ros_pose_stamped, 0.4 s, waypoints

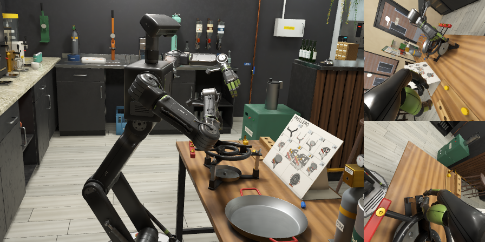R 317 43 168, 14 -30 -94, 8 95 -30, 0, tips 33 78 94, 32 112 120, 5 40 64, -10 38 58, -22 38 54. L 404 429 311, 42 -3 -90, -14 98 -10, 26, tips 16 -26 125, 24 -67 125, 6 -67 125, -10 -40 66, -21 -39 60. Base. Camera 409 -1615 734, -14 95 -28, 99 16 5
right_pose: {position: {x: 0.3166, y: 0.0428, z: 0.1676}, orientation: {x: 0.027, y: 0.985, z: -0.152, w: 0.074}}
right_gripper: {position: 0.0000}
right_thumb: {thumb_x: 0.0327, thumb_y: 0.0782, thumb_z: 0.0943}
right_index: {index_x: 0.0324, index_y: 0.1122, index_z: 0.1204}
right_middle: {middle_x: 0.0055, middle_y: 0.0402, middle_z: 0.0640}
right_ring: {ring_x: -0.0099, ring_y: 0.0376, ring_z: 0.0584}
right_little: {little_x: -0.0217, little_y: 0.0377, little_z: 0.0544}
left_pose: {position: {x: 0.4035, y: 0.4294, z: 0.3110}, orientation: {x: -0.080, y: 0.973, z: -0.034, w: 0.215}}
left_gripper: {position: 0.0264}
left_thumb: {thumb_x: 0.0155, thumb_y: -0.0260, thumb_z: 0.1246}
left_index: {index_x: 0.0237, index_y: -0.0673, index_z: 0.1254}
left_middle: {middle_x: 0.0063, middle_y: -0.0675, middle_z: 0.1250}
left_ring: {ring_x: -0.0099, ring_y: -0.0399, ring_z: 0.0658}
left_little: {little_x: -0.0211, little_y: -0.0387, little_z: 0.0599}
base: {forward: 0.0000, left: 0.0000, turn_left: 0.000}

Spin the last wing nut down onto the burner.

right_pose: {position: {x: 0.3326, y: 0.0249, z: 0.1677}, orientation: {x: 0.030, y: 0.985, z: -0.152, w: 0.075}}
right_thumb: {thumb_x: 0.0326, thumb_y: 0.0783, thumb_z: 0.0942}
right_index: {index_x: 0.0278, index_y: 0.1142, index_z: 0.1194}
right_middle: {middle_x: 0.0055, middle_y: 0.0399, middle_z: 0.0647}
right_ring: {ring_x: -0.0099, ring_y: 0.0376, ring_z: 0.0582}
right_little: {little_x: -0.0218, little_y: 0.0371, little_z: 0.0551}
left_pose: {position: {x: 0.4040, y: 0.4292, z: 0.3109}, orientation: {x: -0.080, y: 0.973, z: -0.034, w: 0.215}}
left_gripper: {position: 0.0262}
left_thumb: {thumb_x: 0.0152, thumb_y: -0.0255, thumb_z: 0.1242}
left_index: {index_x: 0.0237, index_y: -0.0677, index_z: 0.1255}
left_middle: {middle_x: 0.0063, middle_y: -0.0680, middle_z: 0.1257}
left_ring: {ring_x: -0.0100, ring_y: -0.0407, ring_z: 0.0651}
left_little: {little_x: -0.0208, little_y: -0.0386, little_z: 0.0600}
base: {forward: 0.0001, left: 0.0000, turn_left: 0.000}
